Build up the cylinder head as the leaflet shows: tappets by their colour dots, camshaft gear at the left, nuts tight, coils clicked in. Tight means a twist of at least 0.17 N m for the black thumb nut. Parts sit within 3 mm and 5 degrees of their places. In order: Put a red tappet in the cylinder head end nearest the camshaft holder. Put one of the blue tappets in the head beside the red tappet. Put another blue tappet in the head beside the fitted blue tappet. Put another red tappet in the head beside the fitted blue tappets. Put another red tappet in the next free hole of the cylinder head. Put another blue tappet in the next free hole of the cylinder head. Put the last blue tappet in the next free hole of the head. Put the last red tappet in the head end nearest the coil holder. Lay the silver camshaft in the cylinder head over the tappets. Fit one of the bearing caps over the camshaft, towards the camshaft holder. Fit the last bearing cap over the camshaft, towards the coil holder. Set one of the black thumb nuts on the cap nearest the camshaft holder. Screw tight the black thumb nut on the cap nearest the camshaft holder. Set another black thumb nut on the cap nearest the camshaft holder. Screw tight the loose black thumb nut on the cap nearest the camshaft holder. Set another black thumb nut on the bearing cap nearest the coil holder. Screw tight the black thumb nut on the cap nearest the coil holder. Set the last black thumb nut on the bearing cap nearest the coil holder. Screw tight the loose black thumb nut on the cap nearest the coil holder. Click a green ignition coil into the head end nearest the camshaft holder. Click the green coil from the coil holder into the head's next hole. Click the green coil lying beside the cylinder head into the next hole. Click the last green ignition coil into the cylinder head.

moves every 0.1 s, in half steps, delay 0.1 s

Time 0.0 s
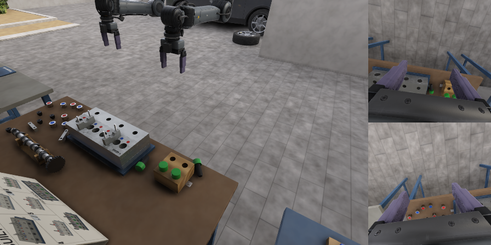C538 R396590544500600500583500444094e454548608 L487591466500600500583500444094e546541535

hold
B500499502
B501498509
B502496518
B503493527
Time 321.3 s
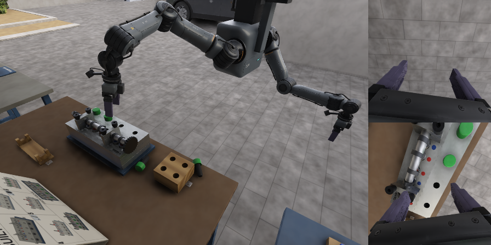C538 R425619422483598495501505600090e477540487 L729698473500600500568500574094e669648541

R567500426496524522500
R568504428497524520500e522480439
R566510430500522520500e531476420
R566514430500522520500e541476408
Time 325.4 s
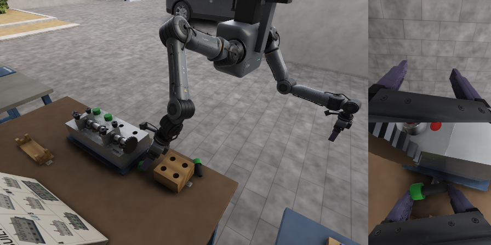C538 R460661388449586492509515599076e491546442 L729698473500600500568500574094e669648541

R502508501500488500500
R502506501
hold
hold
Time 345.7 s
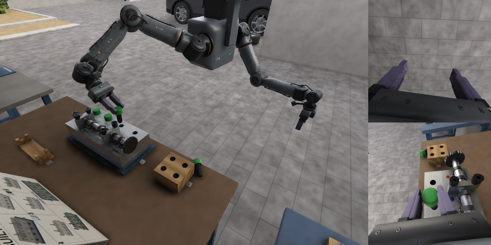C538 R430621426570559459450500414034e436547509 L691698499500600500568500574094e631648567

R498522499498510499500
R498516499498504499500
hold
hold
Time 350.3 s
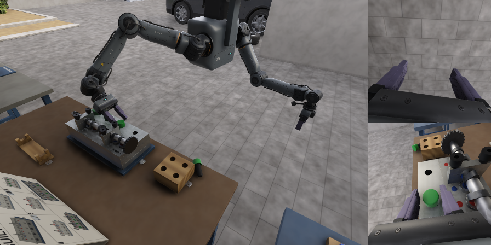C538 R430636426568557454444499417045e433553508 L691698499500600500568500574094e631648567

R567490468504518505500
R585506462504520505500
R589512460505522504500
R587514459505524504500
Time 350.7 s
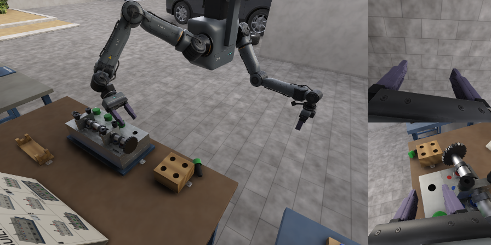C538 R443633419560560447434499424054e440540505 L691698499500600500568500574094e631648567

R586516460505524506500e526468480
R586516460506522505500e523476477
R586516460505522504500
R587520459505524504500
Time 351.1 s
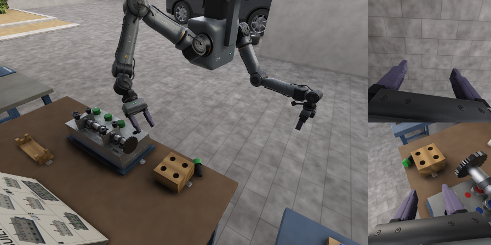C538 R462636411548565441422500437054e446532499 L691698499500600500568500574094e631648567

R588522462506524505500
R586522463508524503500
R585522462506522502500
R586524460506522502500
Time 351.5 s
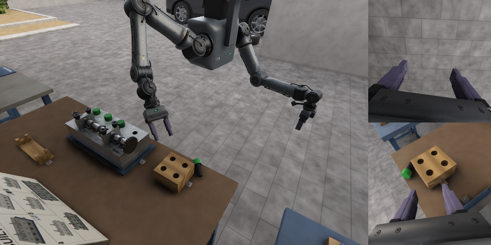C538 R482641402535569436412500452054e450531490 L691698499500600500568500574094e631648567

R588524462506524502500
R586524463508524503500
R584526463508522503500
R573534468506520502500
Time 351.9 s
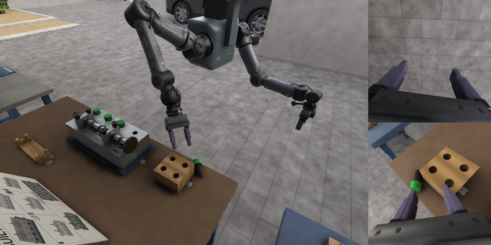C538 R501647394522573435405500469054e453537476 L691698499500600500568500574094e631648567

R557544476503516502500
R533546487502508501500
R511540496
R500522500
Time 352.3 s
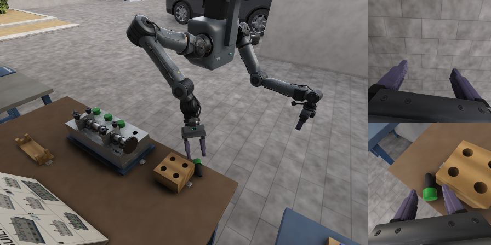C538 R514656388513575435402500480054e456551462 L691698499500600500568500574094e631648567

R499508502
hold
hold
R502512501500504500500
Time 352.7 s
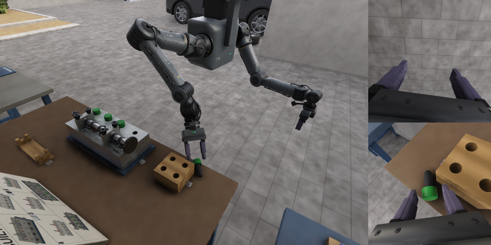C538 R514658388514575435402500480054e456553461 L691698499500600500568500574094e631648567

R500522503502506501500
R502526501502504501500
R503522500
R500512500
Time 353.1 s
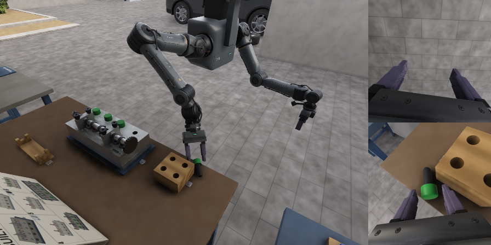C538 R514662389511575435402500482054e456556459 L691698499500600500568500574094e631648567

hold
hold
R500500500500500500460
R500500500500500500460
R500500500500500500460
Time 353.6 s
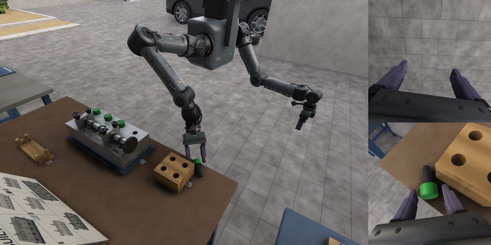C538 R514664389511575435402500483054e456557458 L691698499500600500568500574094e631648567

R500500500500500500460
R500500500500500500464
hold
R500496500
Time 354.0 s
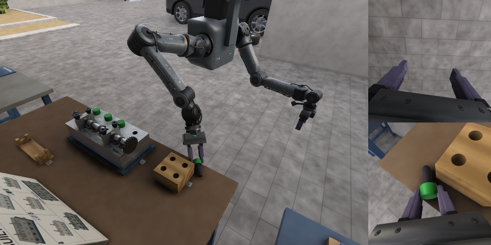C538 R514664389511575435402500483034e456557458 L691698499500600500568500574094e631648567

R500476500
R500450500
R497426500
R490414503506500499500
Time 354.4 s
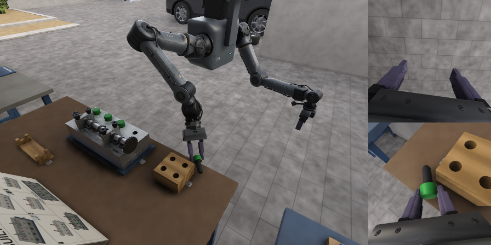C538 R514657389511575435402500482034e456554460 L691698499500600500568500574094e631648567

R471426511518496503500
R451446518530494508500
R443462522535494507500
R440472525535494507500
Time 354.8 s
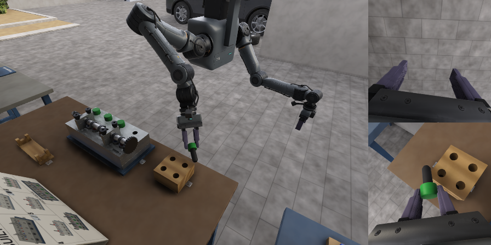C538 R506642392510585448402500480034e456540470 L691698499500600500568500574094e631648567

R440476525534494508500
R440476525535492510500
R442476523535492510500
R440476522535494510500
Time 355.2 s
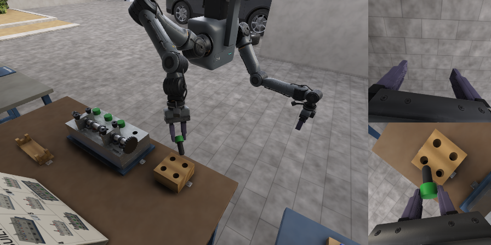C538 R493636397507596474403500474034e458532475 L691698499500600500568500574094e631648567

R440476525534494511500
R440474525533494510500
R440474525534494511500
R440474525534492511500
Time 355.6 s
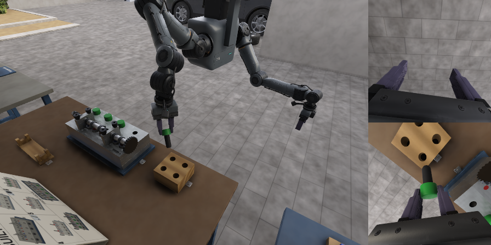C538 R479631403500600500405500470034e465527472 L691698499500600500568500574094e631648567

R440474522534492511500
R439474524534494511500
R439474524533494513500
R439478524533494513500
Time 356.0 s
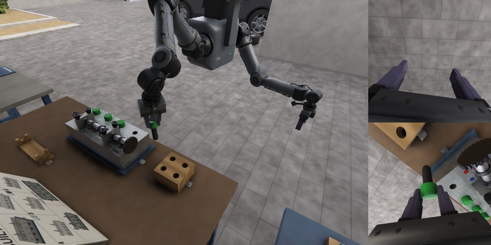C538 R466625408490596526407500464034e479525464 L691698499500600500568500574094e631648567

R440484522532492514500
R439490524532492514500
R443494522532494514500
R447502520527494514500
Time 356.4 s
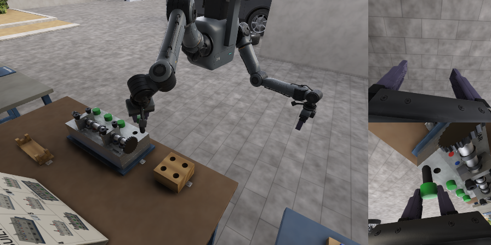C538 R453622413479586547409500459034e496530452 L691698499500600500568500574094e631648567

R461514515520496510500
R475524509514498505500
R489518504506498502500
hold
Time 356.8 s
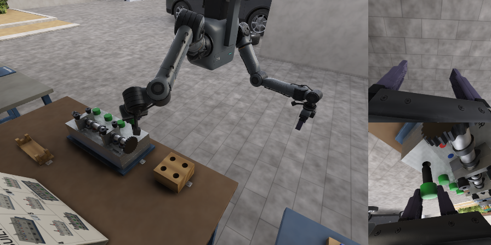C538 R445625416473576558410501457034e504540443 L691698499500600500568500574094e631648567

hold
R499506502502500501500
R498512503503500502500
R498516503
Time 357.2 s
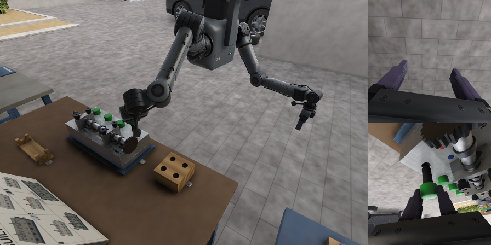C538 R445626416472576559410500457034e504541443 L691698499500600500568500574094e631648567

R500516500
hold
R500502500
hold
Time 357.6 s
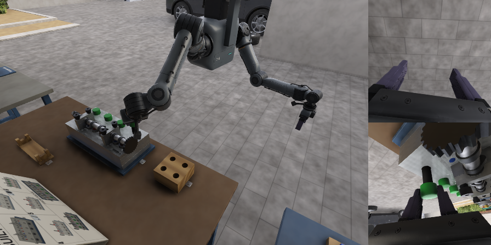C538 R445629416472576559410500457034e503543442 L691698499500600500568500574094e631648567

hold
R500518500
R500538500
R500546500
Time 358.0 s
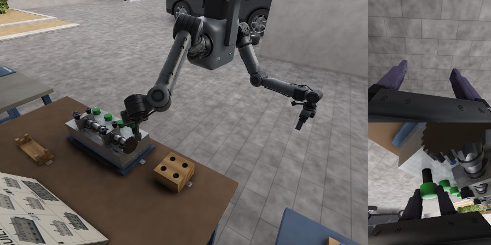C538 R445632416472576559410500457034e502543442 L691698499500600500568500574094e631648567

R500544500
R499536502498498499500
R499528502
R499516504
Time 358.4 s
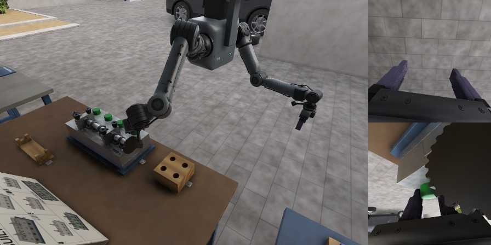C538 R445640416471576558410500456034e499548440 L691698499500600500568500574094e631648567

R499516504500500497500
hold
hold
R499522504497498498500
R499526504
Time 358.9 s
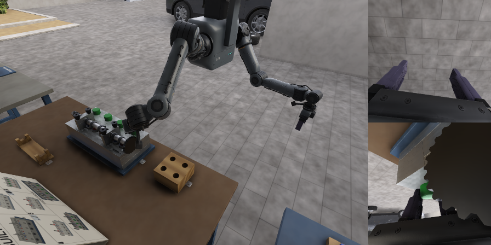C538 R445640416472575559410500457034e500548440 L691699498500600500568500574094e631648567

R498526503498496496500
hold
R498518503497498498500
R499508502497500500500
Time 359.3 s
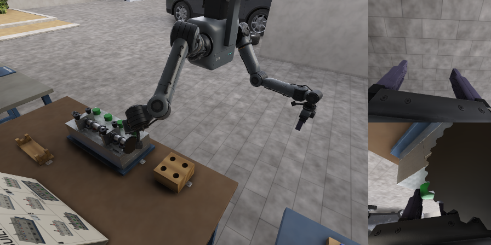C538 R445640416472575560410501456034e500549440 L691699498500600500568500574094e631648567

R500500500
R498494499498502503500
R500490497
R500488497
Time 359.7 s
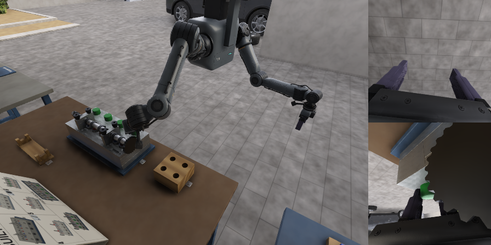C538 R445640416472576559410501456034e500549440 L691698499500600500568500574094e631648567

hold
hold
R500488497500502503511
hold
hold
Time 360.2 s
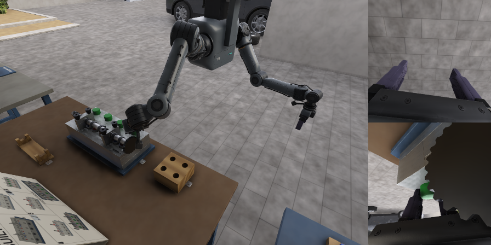C538 R445640416472576559410501457034e499548440 L691698499500600500568500574094e631648567

hold
hold
hold
R500488503
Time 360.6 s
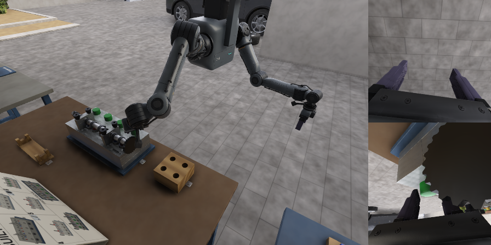C538 R445639416472576559410500457045e500548440 L691698499500600500568500574094e631648567

R502466504
R512450517497500500500
R528444539492500497500
R540446559489500494500e469400572
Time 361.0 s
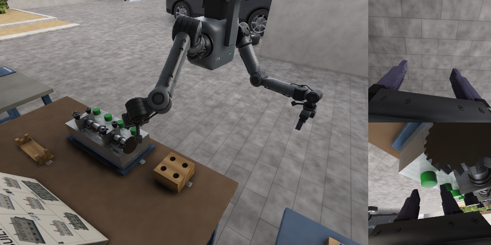C538 R446632418471576558410499457045e501542443 L691698499500600500568500574094e631648567

R546450571489500494500e444406588
R548454575489500494500e426422597
R546458571489500494500e420442597
R539464561491502495500e440458585
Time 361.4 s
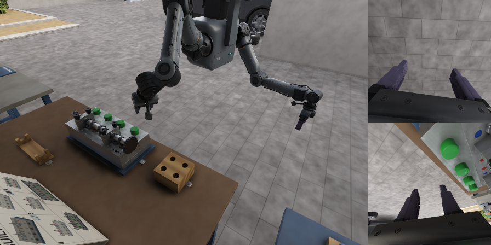C538 R456621432475582551410499457045e490522461 L691698499500600500568500574094e631648567

R531472544492502497500e468470564
R520484526497500498500e486482537
R507494510
R502498501
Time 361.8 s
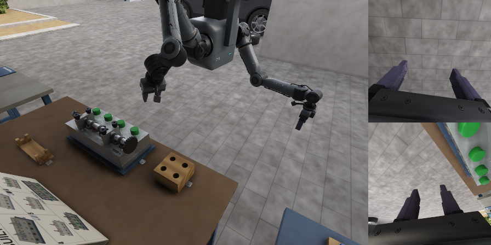C538 R462615442477586546410499457045e481515476 L691698499500600500568500574094e631648567

hold
R500500500
hold
hold
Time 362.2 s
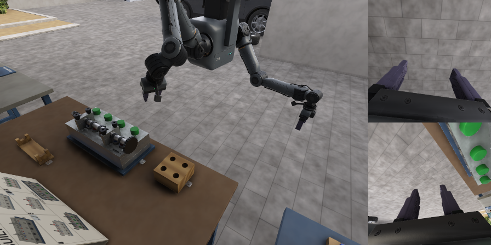C538 R462615442477586546410499457045e481514476 L691698499500600500568500574094e631648567

hold
hold
hold
hold
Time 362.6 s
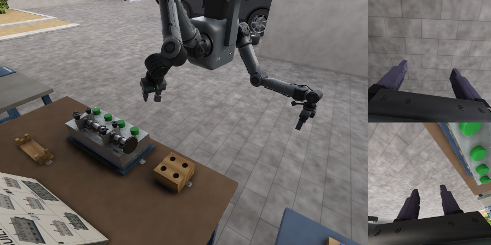C538 R462615442477586546410499457045e481514476 L691698499500600500568500574094e631648567

hold
hold
hold
hold
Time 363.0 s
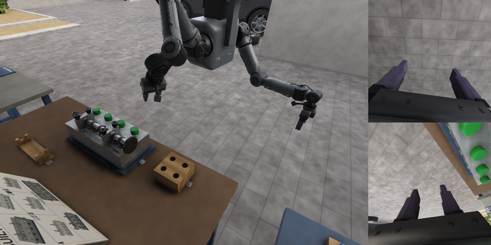C538 R462615442477586546410499457045e481514476 L691698499500600500568500574094e631648567

done
